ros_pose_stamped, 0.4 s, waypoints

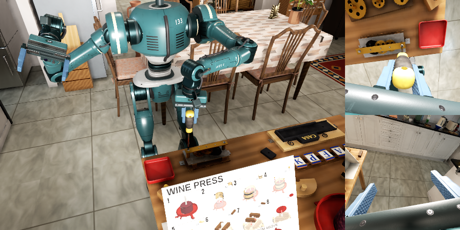R 402 -468 474, 90 -17 -41, 3 -90 43, 110. L 488 -8 243, 0 -1 -100, -35 -94 1, 33. Base. Camera 1154 -261 816, -76 21 -61, 28 96 -1
right_pose: {position: {x: 0.4019, y: -0.4682, z: 0.4742}, orientation: {x: 0.830, y: 0.128, z: 0.511, w: 0.182}}
right_gripper: {position: 0.1100}
left_pose: {position: {x: 0.4876, y: -0.0080, z: 0.2426}, orientation: {x: 0.984, y: -0.180, z: 0.000, w: 0.007}}
left_gripper: {position: 0.0326}
base: {forward: 0.0000, left: 0.0000, turn_left: 0.000}

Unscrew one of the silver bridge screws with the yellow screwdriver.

right_pose: {position: {x: 0.4023, y: -0.4681, z: 0.4738}, orientation: {x: 0.830, y: 0.128, z: 0.511, w: 0.182}}
left_pose: {position: {x: 0.4873, y: -0.0081, z: 0.2387}, orientation: {x: 0.972, y: 0.235, z: 0.003, w: 0.010}}
left_gripper: {position: 0.0000}
base: {forward: -0.0001, left: 0.0002, turn_left: 0.000}
